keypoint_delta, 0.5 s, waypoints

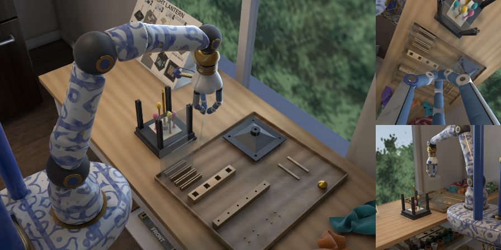R 53 869 1002, 1 100 2, 74 -2 67, 1, tips 0 -9 146, 7 2 146, -8 5 147. Base. Camera 1135, 0 68 73, 100 0 0

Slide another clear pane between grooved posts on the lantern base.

R505448554508500504492500505t500507496i490499495m513490491 B500500500
